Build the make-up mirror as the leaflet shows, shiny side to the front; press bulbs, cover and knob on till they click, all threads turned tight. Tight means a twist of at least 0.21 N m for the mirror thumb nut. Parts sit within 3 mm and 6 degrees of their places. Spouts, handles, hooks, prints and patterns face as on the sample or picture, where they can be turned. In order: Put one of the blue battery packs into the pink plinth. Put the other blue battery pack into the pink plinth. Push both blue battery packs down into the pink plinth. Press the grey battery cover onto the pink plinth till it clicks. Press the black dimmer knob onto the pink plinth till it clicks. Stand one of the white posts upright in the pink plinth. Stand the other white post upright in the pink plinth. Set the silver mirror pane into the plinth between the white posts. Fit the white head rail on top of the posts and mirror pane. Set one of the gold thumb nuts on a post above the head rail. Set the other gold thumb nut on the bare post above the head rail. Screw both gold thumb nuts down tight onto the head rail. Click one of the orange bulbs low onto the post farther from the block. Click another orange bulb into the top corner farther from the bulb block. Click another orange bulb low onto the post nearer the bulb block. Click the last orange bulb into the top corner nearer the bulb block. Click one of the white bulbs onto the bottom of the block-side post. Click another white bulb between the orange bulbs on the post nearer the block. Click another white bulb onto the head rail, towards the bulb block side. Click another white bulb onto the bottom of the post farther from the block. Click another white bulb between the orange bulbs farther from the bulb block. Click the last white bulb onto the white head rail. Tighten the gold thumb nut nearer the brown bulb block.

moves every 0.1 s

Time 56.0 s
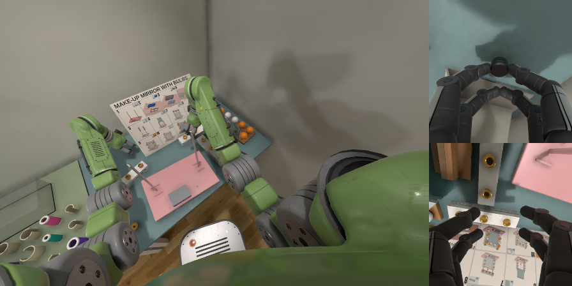C555 R480635362487598512438502422055t518464647i518536646m482536646r482464646e523609295 L387663356511596526411498546020t518516647i518480647m482494643r482506643e420620277

L503456485510501504500
L504447477513501505500
L507444472514500505500
L510444470514499504500
L514445471513498504500
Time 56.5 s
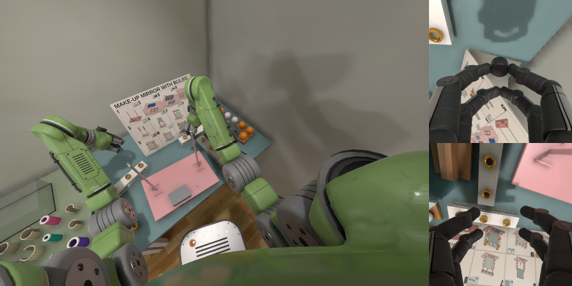C555 R480635362487598512438502421055t518464647i518536646m482536646r482465646e523609295 L389637345503588547412480543020t518516647i518480647m482494643r482506643e425624264

L518446473513497505500
L523447475513496505500
L528449476512495505500
L534452479512495504500
L540455482512494504500
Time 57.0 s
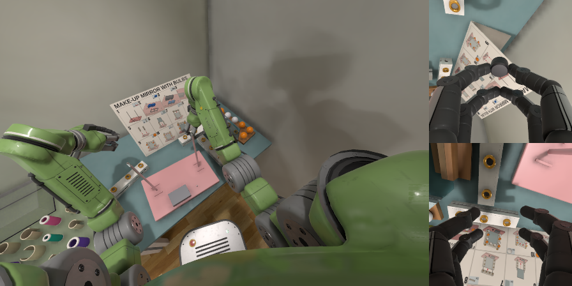C555 R480635362487598512438502422055t518464647i518536646m482536646r482465646e523609296 L404607332489573568412462527020t518516647i518480647m482494643r482506643e433625255

L547461484511494505500
L553467486509495505500
L558477488507496503500
L561486490504498503500
L561496490
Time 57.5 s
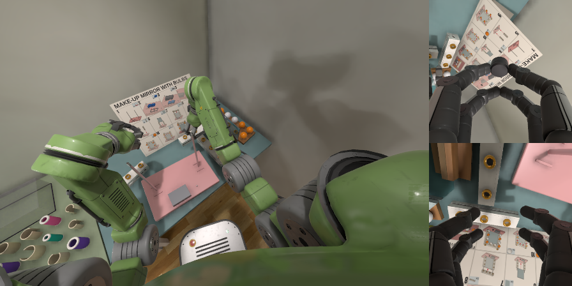C555 R480635363487598512438502422055t518464647i518536646m482536646r482465646e522609296 L432594326478562575414452515020t518516647i518480647m482494643r482506643e447625248

L561505489498503501500
L559515489495506501500
L556523488492508501500
L552530487489511500500
L548535486488513499500
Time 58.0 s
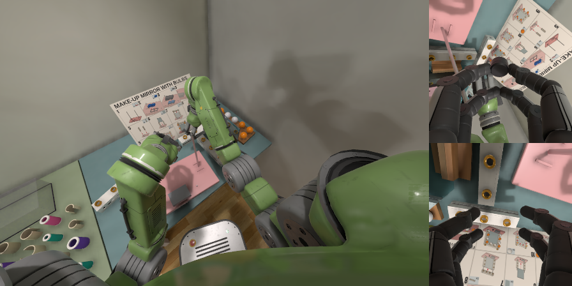C555 R480635363487598512438502422055t518464647i518536646m482536646r482465646e522609296 L462605319487571569417454532020t518516647i518480647m482494643r482506643e454625239

Re500501500 L544541485486515499500e495500484
Re500502500 L540545485483517498500e494500486
Re500502501 L534549485482519497500e494501489
L529553486481521497500
L523555488480523497500
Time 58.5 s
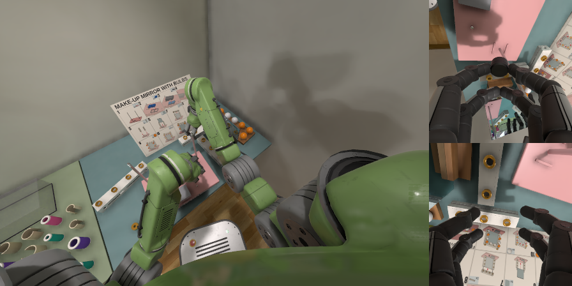C555 R480636363487598512438502421055t518464647i518536646m482536646r482465646e522611296 L482632311508589544434472569020t518516647i518480647m482494643r482506643e451627232

L518555490480523496500
L512551493481521496500
L507543496484518496500
L504531497489513497500
L502520498494508498500
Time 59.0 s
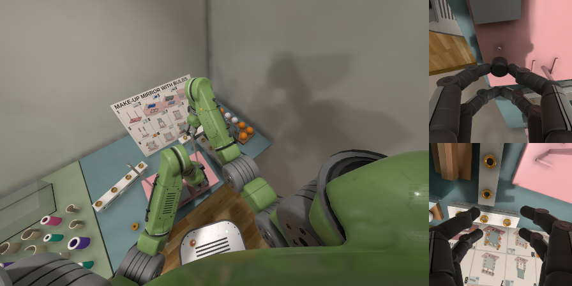C555 R480636362487598512438502422055t518464647i518536646m482536646r482465646e522611296 L487655308523597513459498591020t518516647i518480647m482494643r482506643e452630235

L501509499497504499500
L500503499
L500500499
hold
hold
L497504498
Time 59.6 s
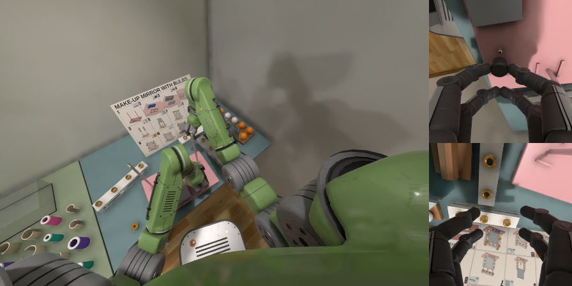C555 R480636363487598512438502422055t518464647i518536646m482536646r482465646e522611296 L487657308524597510461500592020t518516647i518480647m482494643r482506643e452631235

L494508497
L494510496
L496510497
L498508498
L499506499e500508501
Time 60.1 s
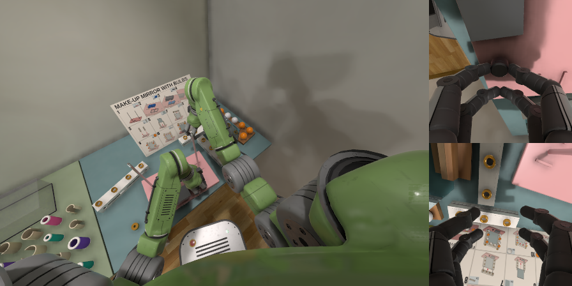C555 R480636363487598512438502422055t518464647i518536646m482536646r482465646e522611296 L485661307524597510461500592020t518516647i518480647m482494643r482506643e451633233

L500504499e500507502
Le500502502
hold
hold
hold
hold
